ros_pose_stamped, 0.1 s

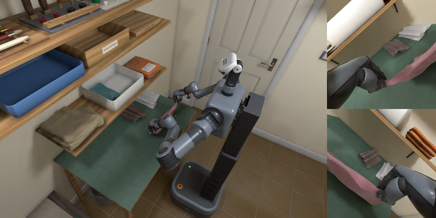R 418 -194 203, 5 -1 -100, 100 8 5, 0, tips 18 36 123, 24 52 125, 6 54 126, -13 48 121. L 423 163 207, 5 -2 -100, -99 11 -5, 0, tips 16 -40 124, 24 -56 126, 6 -58 124, -13 -49 121. Base. Camera -8 998 1365, 29 -64 -71, -88 -47 7
right_pose: {position: {x: 0.4180, y: -0.1938, z: 0.2033}, orientation: {x: 0.680, y: 0.733, z: 0.013, w: 0.020}}
right_gripper: {position: 0.0005}
right_thumb: {thumb_x: 0.0176, thumb_y: 0.0361, thumb_z: 0.1231}
right_index: {index_x: 0.0239, index_y: 0.0523, index_z: 0.1255}
right_middle: {middle_x: 0.0056, middle_y: 0.0539, middle_z: 0.1256}
right_ring: {ring_x: -0.0126, ring_y: 0.0478, ring_z: 0.1211}
left_pose: {position: {x: 0.4228, y: 0.1632, z: 0.2070}, orientation: {x: -0.666, y: 0.745, z: -0.023, w: 0.014}}
left_gripper: {position: 0.0002}
left_thumb: {thumb_x: 0.0164, thumb_y: -0.0402, thumb_z: 0.1238}
left_index: {index_x: 0.0242, index_y: -0.0560, index_z: 0.1264}
left_middle: {middle_x: 0.0056, middle_y: -0.0579, middle_z: 0.1240}
left_ring: {ring_x: -0.0127, ring_y: -0.0489, ring_z: 0.1210}
base: {forward: 0.0000, left: 0.0000, turn_left: 0.000}

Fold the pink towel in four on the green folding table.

right_pose: {position: {x: 0.4192, y: -0.1858, z: 0.2102}, orientation: {x: 0.679, y: 0.733, z: 0.013, w: 0.020}}
right_gripper: {position: 0.0000}
right_thumb: {thumb_x: 0.0212, thumb_y: 0.0677, thumb_z: 0.1078}
right_index: {index_x: 0.0221, index_y: 0.0297, index_z: 0.1145}
right_middle: {middle_x: 0.0056, middle_y: 0.0413, middle_z: 0.1187}
right_ring: {ring_x: -0.0131, ring_y: 0.0479, ring_z: 0.1211}
left_pose: {position: {x: 0.4232, y: 0.1683, z: 0.2129}, orientation: {x: -0.666, y: 0.745, z: -0.023, w: 0.014}}
left_gripper: {position: 0.0000}
left_thumb: {thumb_x: 0.0219, thumb_y: -0.0729, thumb_z: 0.1070}
left_index: {index_x: 0.0223, index_y: -0.0307, index_z: 0.1153}
left_middle: {middle_x: 0.0056, middle_y: -0.0504, middle_z: 0.1198}
left_ring: {ring_x: -0.0128, ring_y: -0.0489, ring_z: 0.1210}
